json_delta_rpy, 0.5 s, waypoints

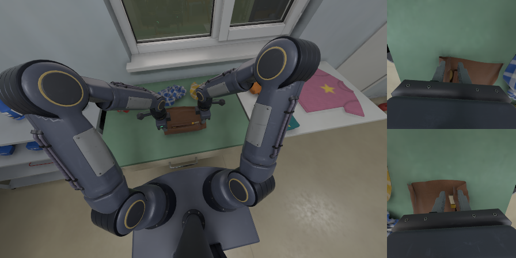R 445 -139 808, 5 0 -100, -100 1 -5, 29. L 431 80 808, 5 0 -100, 100 0 5, 29. Base. Head -10 60. Camera 38 -12 1432, 49 -9 -87, -18 -98 0

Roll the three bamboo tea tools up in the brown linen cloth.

{"right": {"position": {"x": -0.4, "y": 0.1, "z": -26.6}}, "left": {"position": {"x": -0.1, "y": -0.5, "z": -27.6}, "rotation": {"roll": -0.1, "pitch": 0.0, "yaw": 0.0}}, "base": {"forward": 0.0, "left": -0.1, "turn_left": 0.0}}
